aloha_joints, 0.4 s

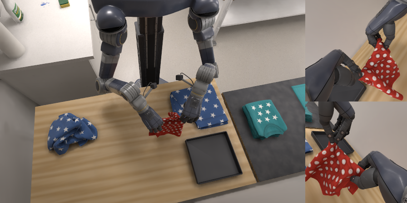R joints 40 33 -54 115 35 -81 6, 488 -88 999, 14 17 -97, 86 46 21, 0, tips 15 36 125, 21 51 126, 5 50 126, -13 47 121, -27 49 109. L joints 21 36 -43 113 29 -86 12, 486 33 1026, 13 -18 -97, -85 49 -21, 0, tips 20 -41 124, 21 -51 126, 8 -50 125, -13 -47 122, -28 -49 109. Torso joints 609. Base. Camera 718 -181 1852, -39 10 -92, 22 97 1
[0.368, 0.630, -0.759, 1.980, 0.514, -1.509, 0.208, 0.00, 0.020, -0.041, 0.124, 0.021, -0.051, 0.126, 0.008, -0.050, 0.125, -0.013, -0.047, 0.122, -0.028, -0.049, 0.109, 0.696, 0.574, -0.942, 2.007, 0.605, -1.408, 0.112, 0.00, 0.015, 0.036, 0.125, 0.021, 0.051, 0.126, 0.005, 0.050, 0.126, -0.013, 0.047, 0.121, -0.027, 0.049, 0.109, 0.609, 0.000, 0.000, 0.000]

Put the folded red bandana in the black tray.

[0.359, 0.631, -0.765, 1.993, 0.502, -1.517, 0.221, 0.00, 0.021, -0.078, 0.102, 0.019, -0.027, 0.114, 0.005, -0.039, 0.119, -0.013, -0.047, 0.122, -0.028, -0.049, 0.109, 0.712, 0.564, -0.941, 2.023, 0.610, -1.415, 0.104, 0.00, 0.021, 0.078, 0.101, 0.019, 0.026, 0.113, 0.005, 0.036, 0.118, -0.013, 0.047, 0.121, -0.028, 0.049, 0.109, 0.609, 0.037, 0.054, 0.000]
